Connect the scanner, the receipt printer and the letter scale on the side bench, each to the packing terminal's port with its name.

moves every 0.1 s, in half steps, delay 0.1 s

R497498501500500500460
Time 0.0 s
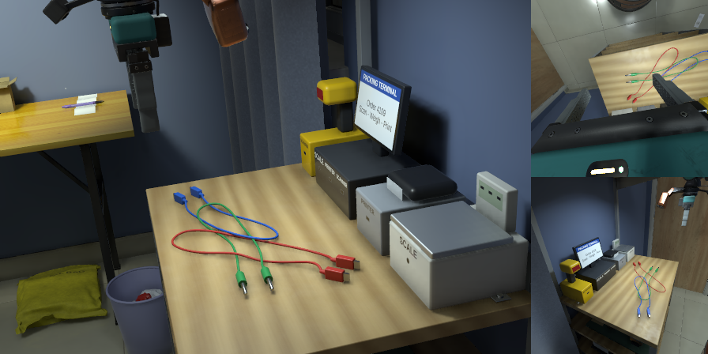C522 R459553453500600500473500596110

R499508506501498498460
R499524515501492498460
R497552530504484497460
R496578546505478496460
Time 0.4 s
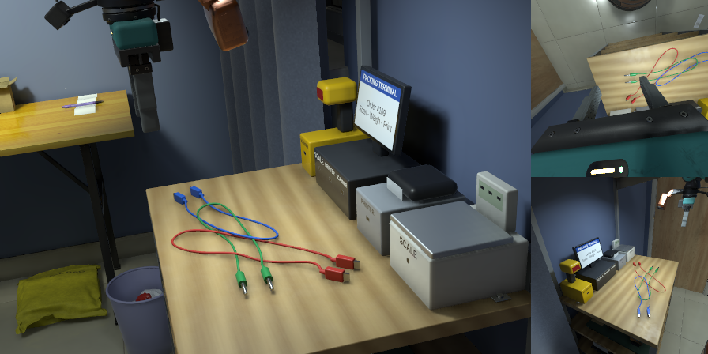C522 R459557455501600501469499595047

R496602559508472493472
R495618570509466491500
R495624581511460492500
R497624596514452491500
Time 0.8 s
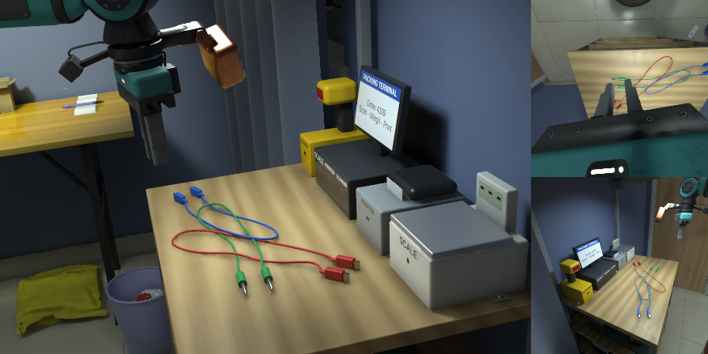C522 R459577466504600506451497587019

R494608613516444491500
R493592628520438492500
R491570640522432493500
R491552652525426495500
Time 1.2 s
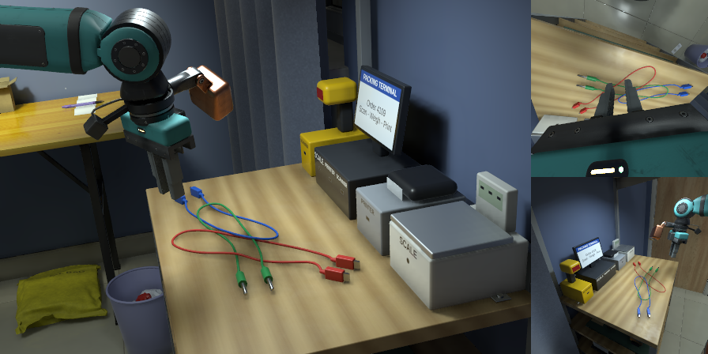C522 R458594487504598518423491564019

R489532660528422499500
R486518662529420502500
R485508664528420506500
R484504662528420508500
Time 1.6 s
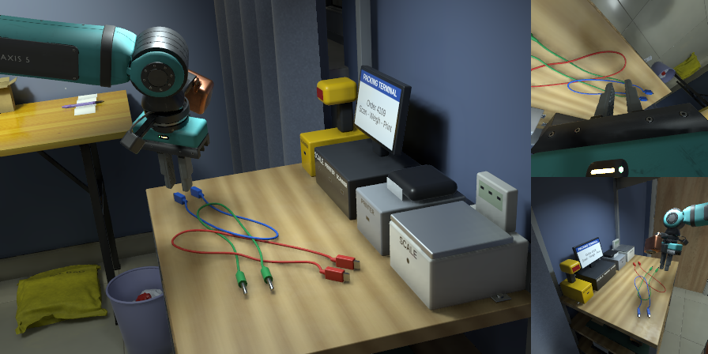C522 R456600515492594532403485520019

R484502662526422511500
R483502659524422515500
R482504656522424518500
R483510647518426521500
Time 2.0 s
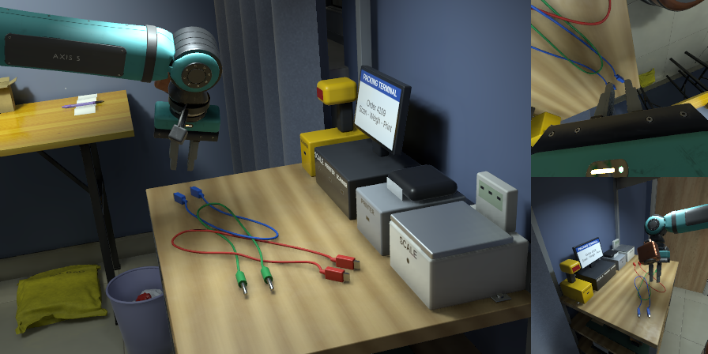C522 R453601542468588535407478472019

R484526623515438519500
R489546589510454515500
R492556553507472508500
R497556523
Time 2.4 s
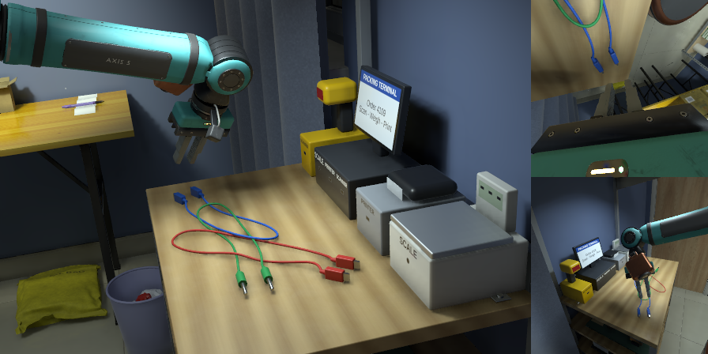C522 R451608560451583527422473443019

R499540506
R498520499
hold
hold
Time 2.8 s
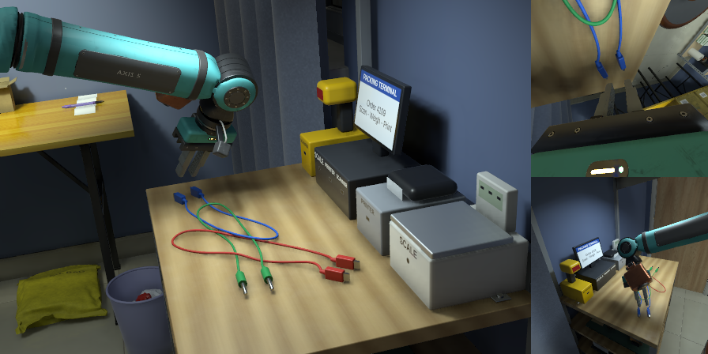C522 R451614561450582527424473441019

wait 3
R498496499
hold
hold
R499496497
hold
hold
R498500499
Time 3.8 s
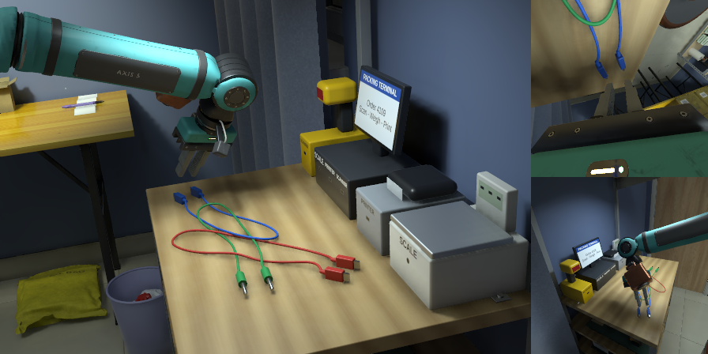C522 R451613561450582527424473442019

R498514495501498503500
R500528491501496503500
R500534491
R498530495500496500500
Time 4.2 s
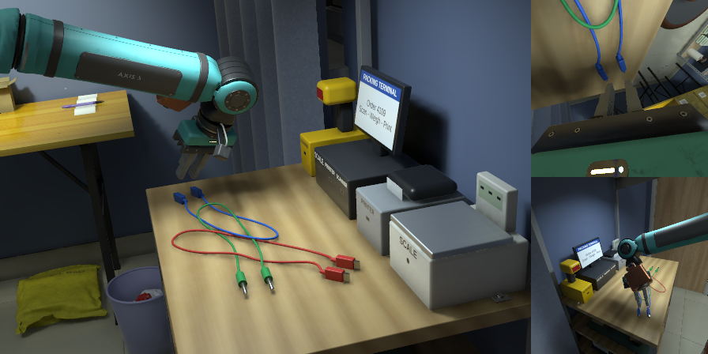C522 R451616560449581527425472440019

R496522498
R497516501
hold
hold
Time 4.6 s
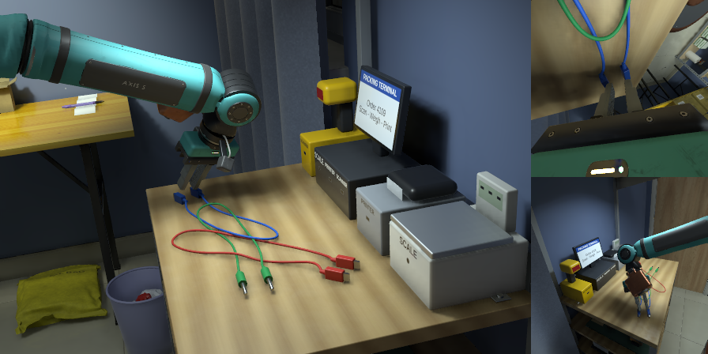C522 R451620560448582526425472439019

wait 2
R501504503
R504502505
R507502508
R509502509501500498500
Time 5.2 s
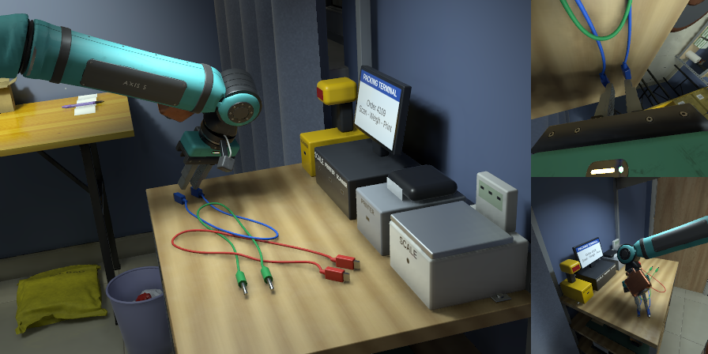C522 R452620560448581526426472439019

R507506508511500483500
R508510506523502469500
R506512506532502456500
R506514506537504452500
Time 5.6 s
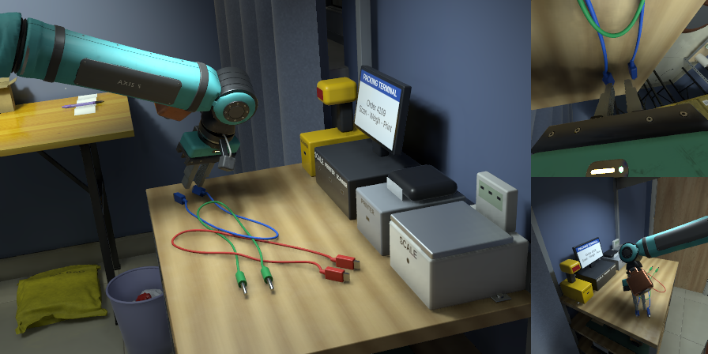C522 R453620562460584536423490438019

R506516506538504450500
R506514506537506452500
R508514506530508457500
R510510507522510467500
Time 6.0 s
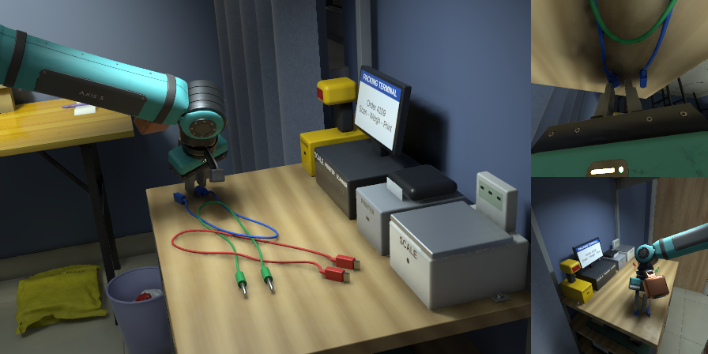C522 R455623563485582555423525442019

R511502508513510480500
R513498509506510492500
R512494511500510500500
R510496510497510505500
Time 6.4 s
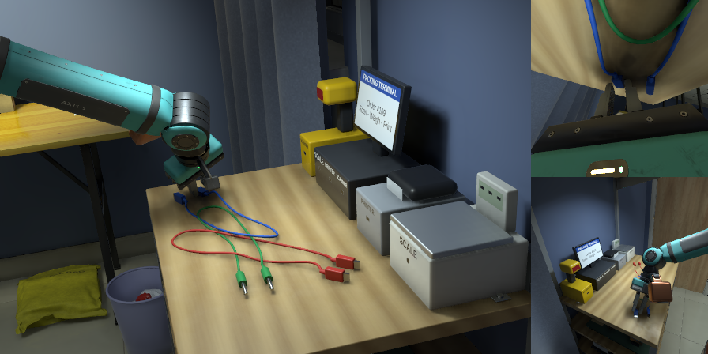C522 R457624565495580560422535448019

R505500507491508513500
R504504502484504526500
R503506499478502533500
R504506497476500537500
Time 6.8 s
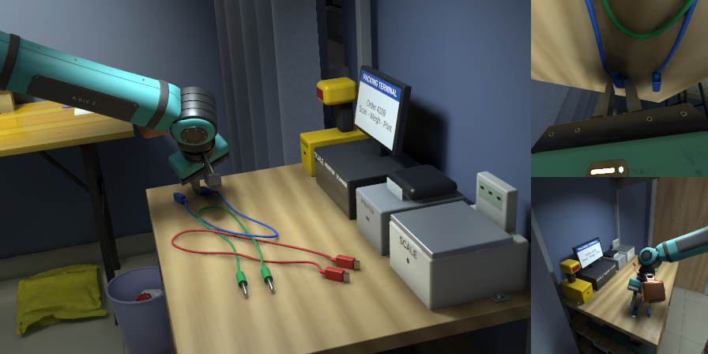C522 R458624566487583554417521449019

R501502498480500533500
R501500498483500527497
R499500497491500518496
R499502497
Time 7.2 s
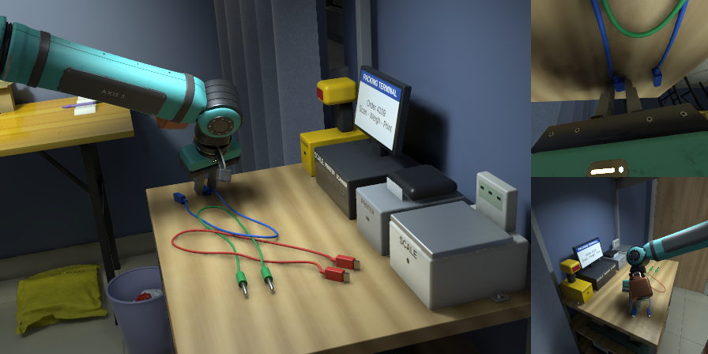C522 R459625566473585545415500447019

R498504499
R498504499
hold
hold
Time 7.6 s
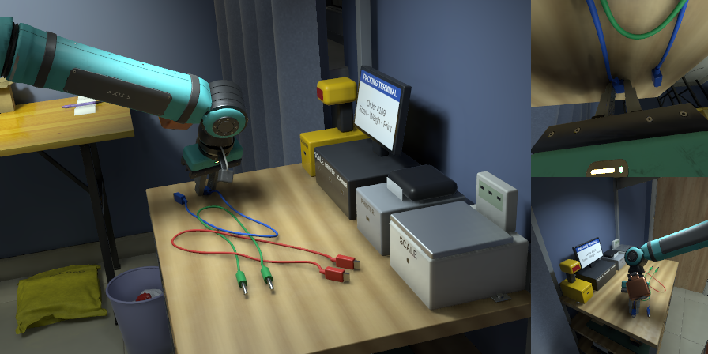C522 R459626566472585545415499447017

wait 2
R498500499500500500491
R498498499500500500491
R498482499500500500492
R499460497
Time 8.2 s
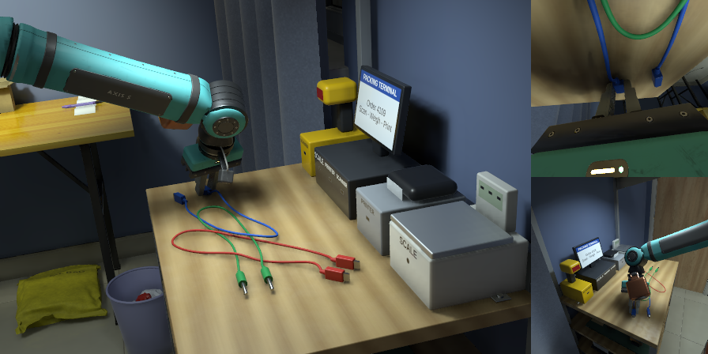C522 R459626566472585545415499447016

R502430496500504500500
R507414490501512498500
R529420475501536498500
R553438456500564500500
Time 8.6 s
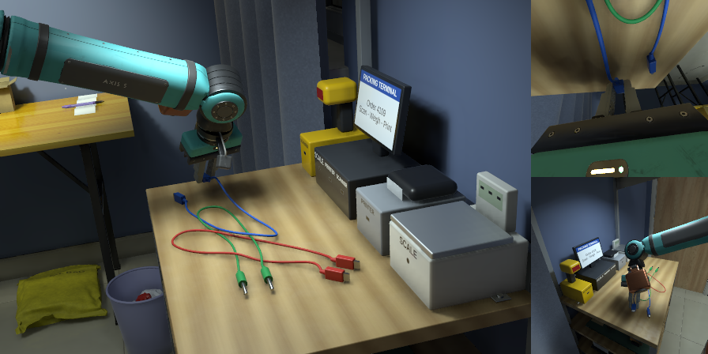C522 R460615565474585546413499451017

R573462439500584500500
R582482431500594500500
R583494429499598497500
R585498425499600497500
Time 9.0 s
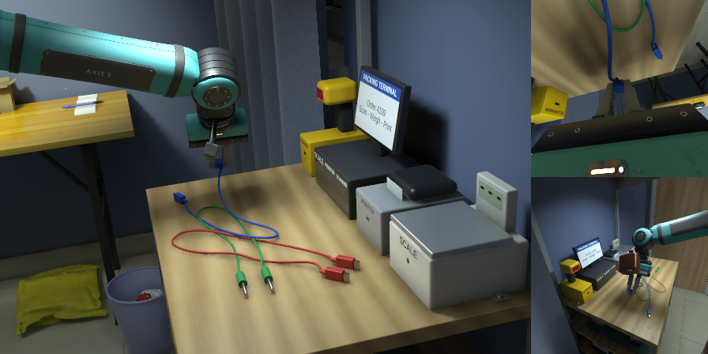C522 R472608555497585553400498498017

R583500424499600497500
R583498422499598497500
R582500419499598497500
R582500419497598496500
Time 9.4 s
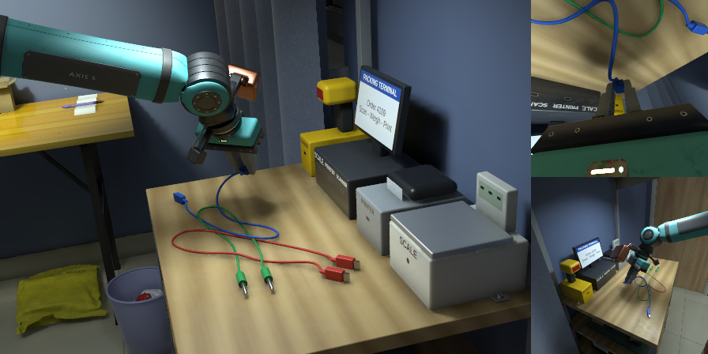C522 R487609542527585545416498554017

R586506424497594496500
R588512433497586496500
R586524453499568497500
R580530470499548497500
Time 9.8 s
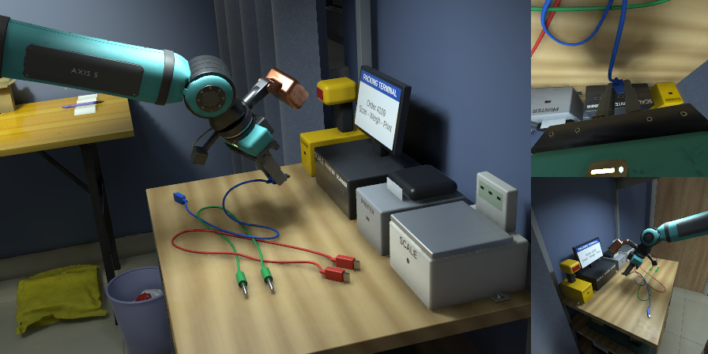C522 R502610529546585524457499590017

R567530486499532497500
R552526492498520499500
R530516495498512499500
R513506498
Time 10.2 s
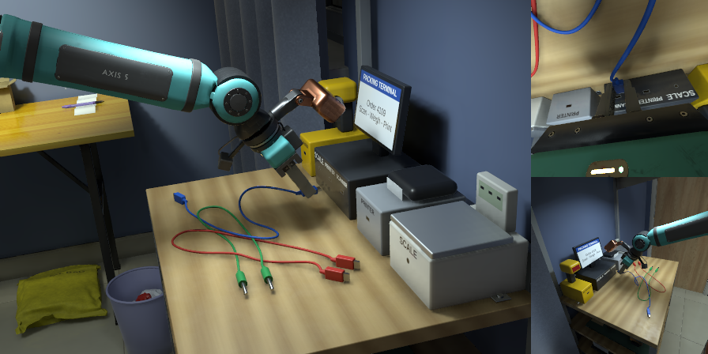C522 R513615526551585514475499597017

hold
hold
hold
hold
R510496494
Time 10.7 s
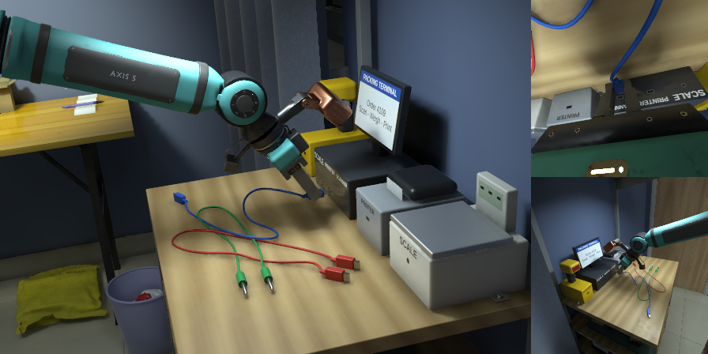C522 R514616526551585513476500597017

R521496491
R527496492
R522498498
R515496501500500500500
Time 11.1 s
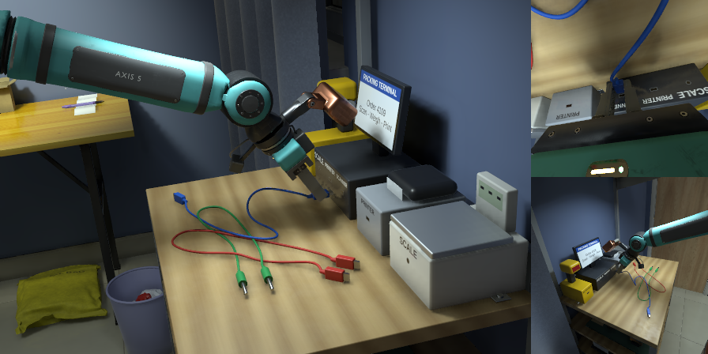C522 R518616525551585513476500597017

R510496503
R510498503
R512498502
R514498503
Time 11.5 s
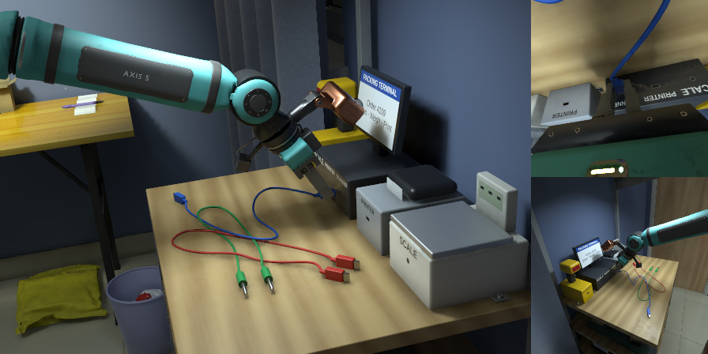C522 R520616526551585513476500597017

R516496504
R518494505
R520494506
R518494505
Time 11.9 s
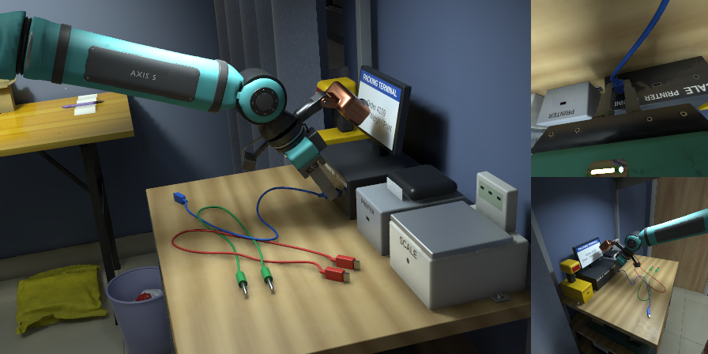C522 R522616526549586512476500597017

hold
R502496501
R496496500
R492496498
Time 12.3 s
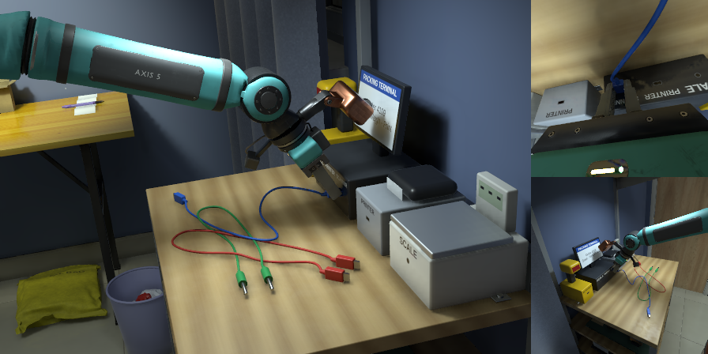C522 R523616526550586512476500597016

R489494499
R488494498
hold
hold
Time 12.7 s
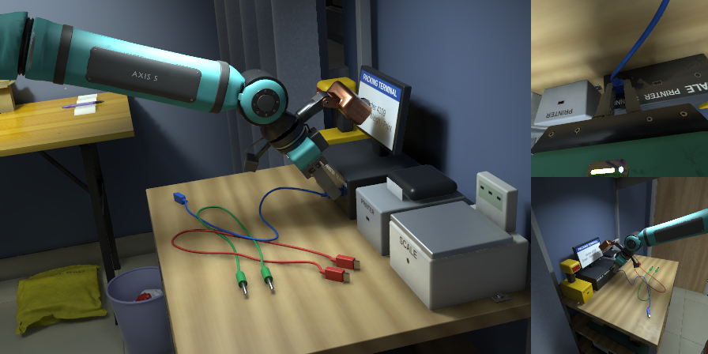C522 R523616526551585513476500597016

hold
hold
R498496499500500500500
hold
hold
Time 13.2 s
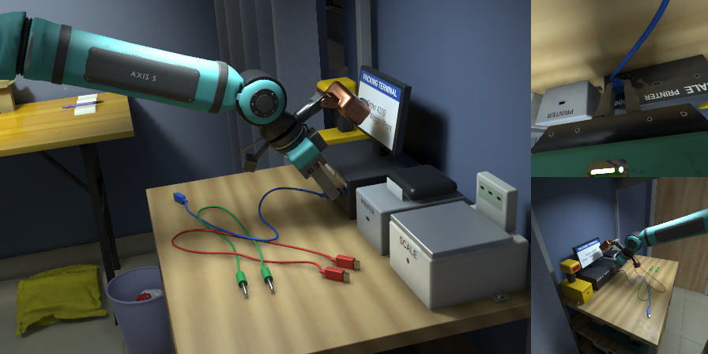C522 R523616526551585513476500597016

hold
R498498499
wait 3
R498498499500500500517
hold
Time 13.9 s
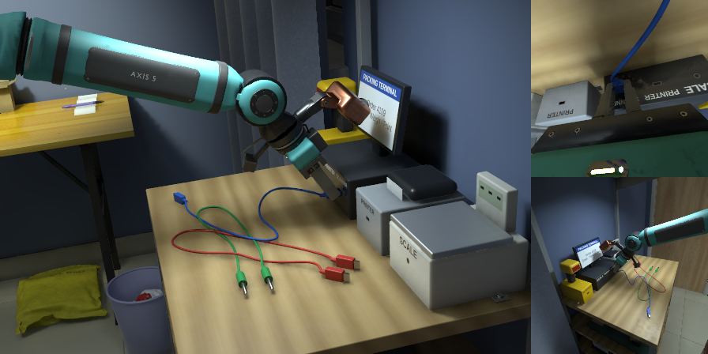C522 R523616526551585513476500597031

hold
hold
R496492500
R486478497
R473458495
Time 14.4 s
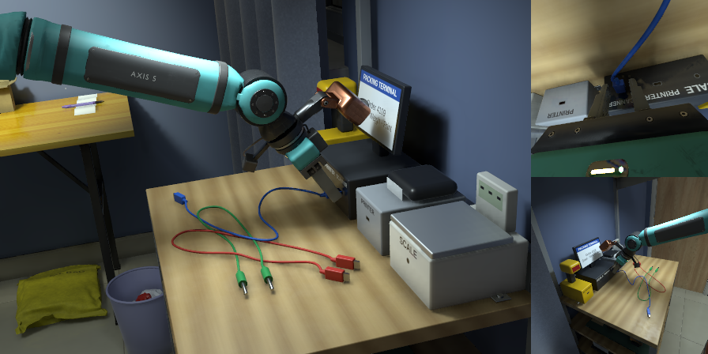C522 R522616526551585513476500597033

R461436493500498500500
R450426496502492501500
R431428511504470500500
R412440525507448499485
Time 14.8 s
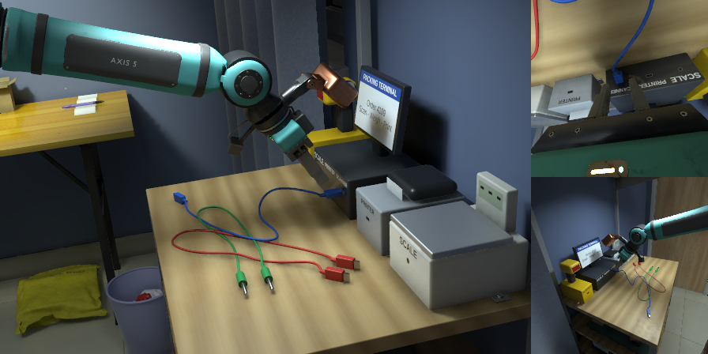C522 R514604526550585516471499596033

R400462539512430499500
R398482547514420499500
R395498553517412502500
R391500555516408504500
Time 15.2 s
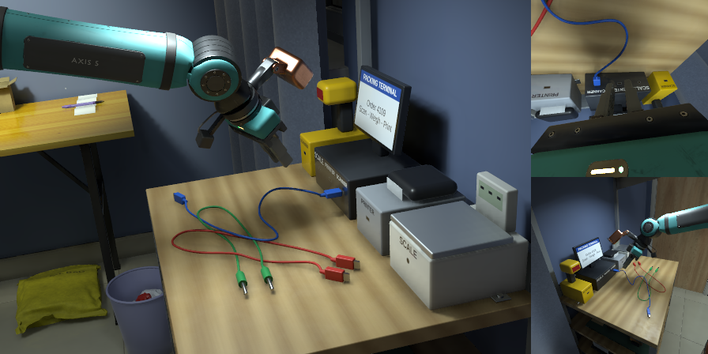C522 R497600533537583542432493573018

R387500555517406507500
R383498553516404508500
R380500551514404512500
R379500549513404514500
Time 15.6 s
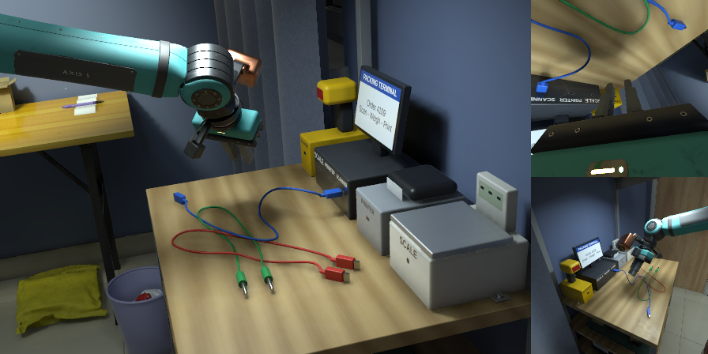C522 R477600542504579561404486525018

R378500546512404516500
R378502541508404518500
R380508538506404519500
R385518534502408517500
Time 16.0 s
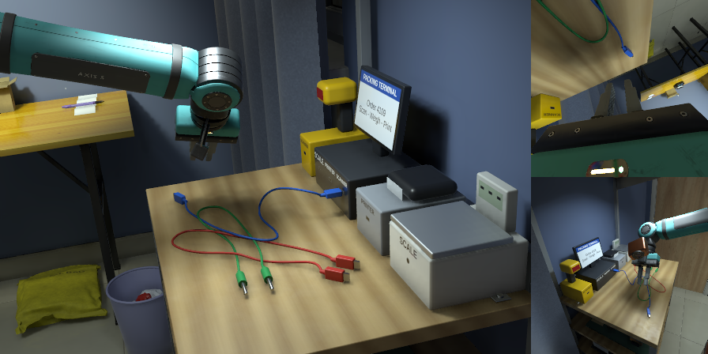C522 R456601550463575556408478469018

R410540524501426514500
R437560516501450512500
R468566505500474509500
R486558501500488504500
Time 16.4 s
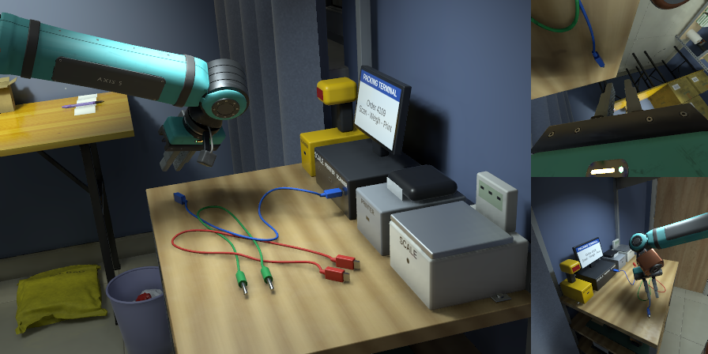C522 R444610553442571539426473439018

R496536500
R498516499
hold
hold
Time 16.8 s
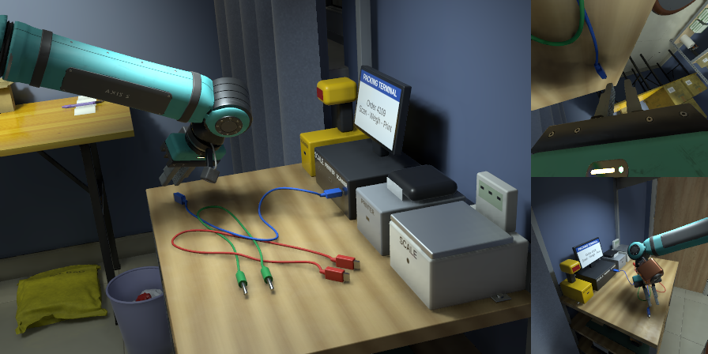C522 R443614553440571538427472437018

hold
R499518502500504500500
R499534502498508499500
R498538504
R496526503
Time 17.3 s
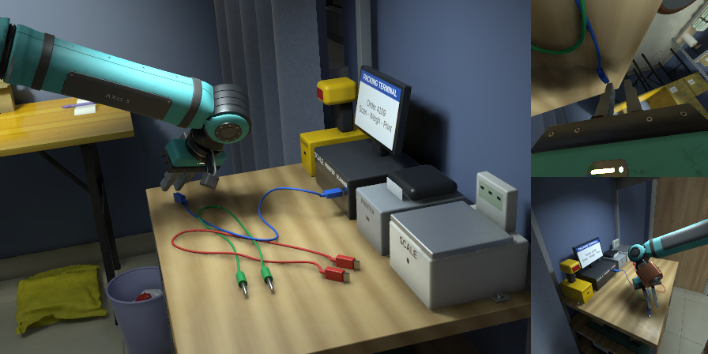C522 R443619554442571539425472440018

hold
R499506502
R501504503
R504504505
R507504508
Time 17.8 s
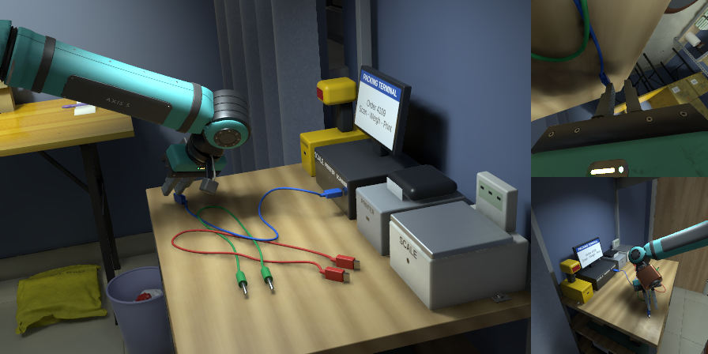C522 R443620554442571540425472440018

R509504509502500496500
R507506508511500483500
R505508507523500469500
R506512506532502458500
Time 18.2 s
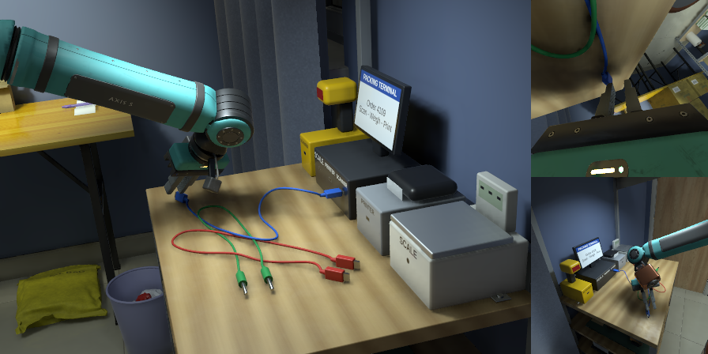C522 R445620555445572543424478439018

R506514506537504452500
R506516506536506449500
R504516505536506449500
R505514507530508457500
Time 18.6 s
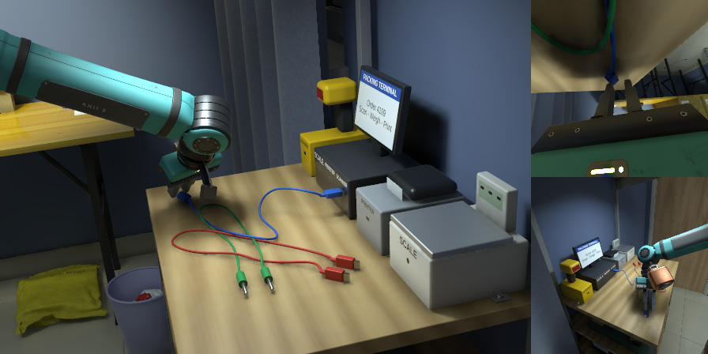C522 R447622557467573560421514440019

R509508509522510467500
R513502509512510482500
R513496509505510491500
R512496511500510500500
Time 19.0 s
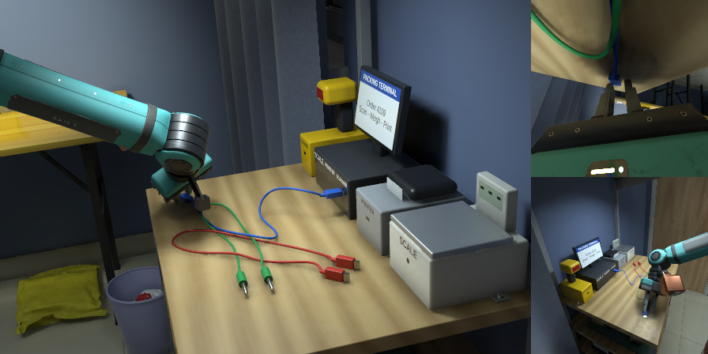C522 R448623558483569570423535447018

R510496510497510505500
R505500507490508515500
R504504502484504526500
R502504501478502533500
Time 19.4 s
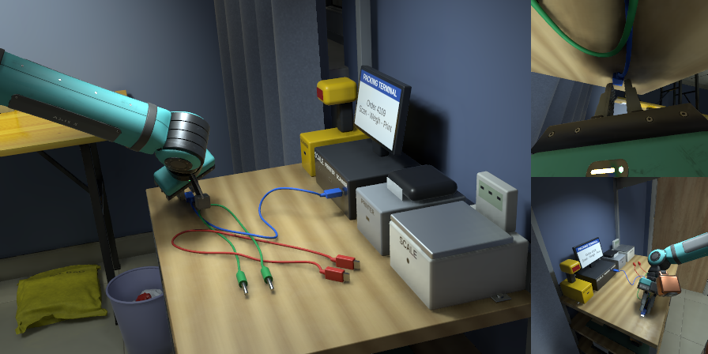C522 R450623560483570569418530450019

R503506499478500536500
R503508499479500534500
R501510498483498527500
R499512497488498518500
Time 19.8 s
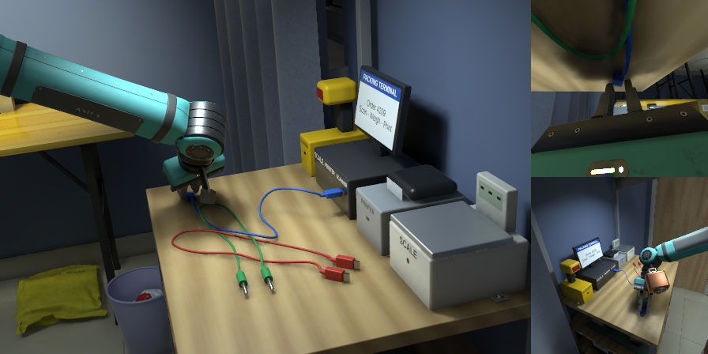C522 R451623560469573561415507448019

R497514496
R496518495
hold
R495520497
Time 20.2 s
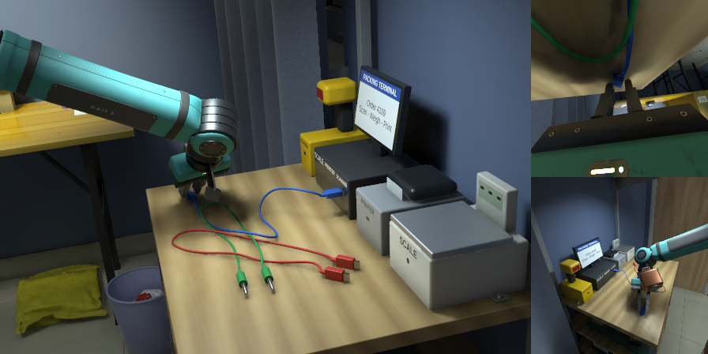C522 R451623560465573559415501448020

hold
hold
hold
R495510497495500502505
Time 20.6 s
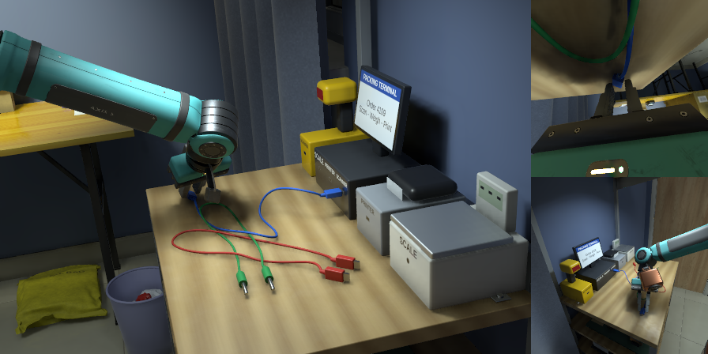C522 R451623560465573559415502448020

R495498497
R495478497
R494450499
R496442498
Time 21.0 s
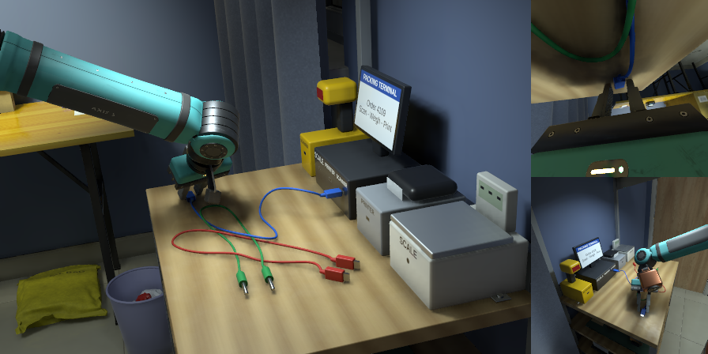C522 R451622560465573558415500448025

R498446499
R498464499
R498480499
hold
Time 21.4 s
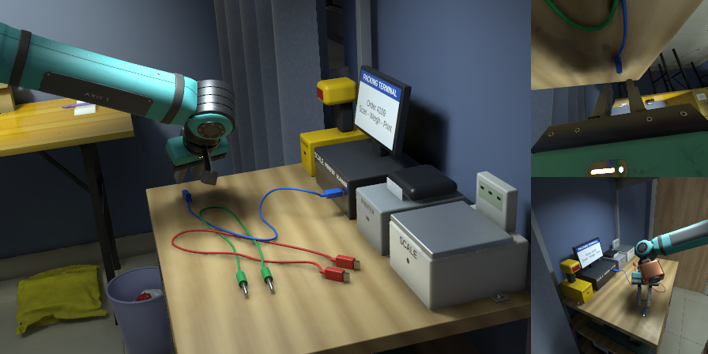C522 R451614560465574557415500448025

R500496500500500500494
hold
R498498499
hold
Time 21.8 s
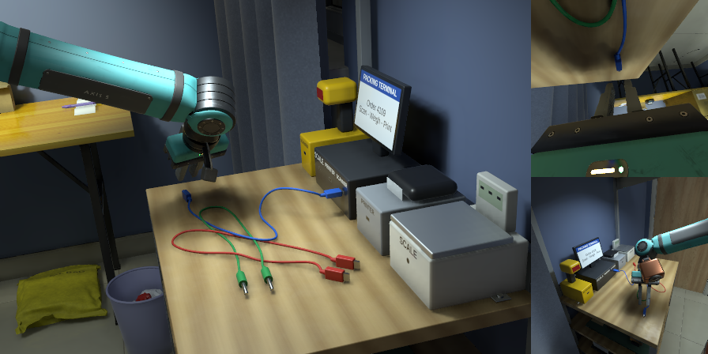C522 R451614560465574557415499448019

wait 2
R490504493493506512500
R481510485484510526500
R473514479480516537500
R472516480480516537500
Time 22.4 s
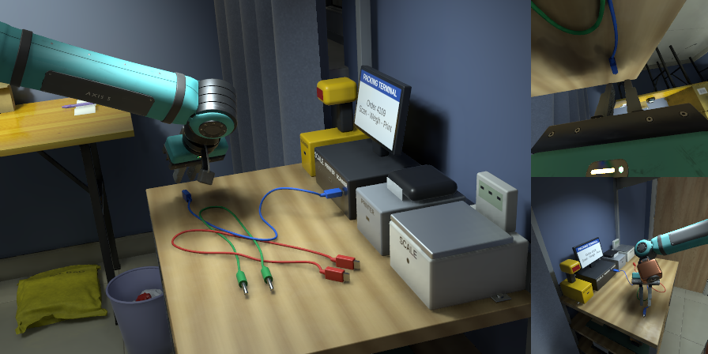C522 R449616558459573554413486453019

R479518484486510526500
R488520493
R496520500
R496516503
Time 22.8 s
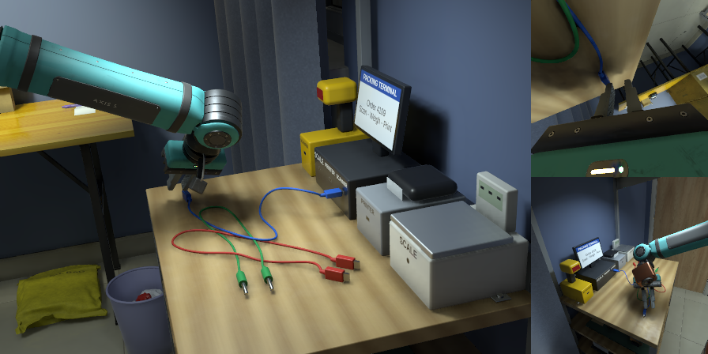C522 R446619556453571552413473458019

R497510501
R500504500
R502504501
R505502503
R509502505
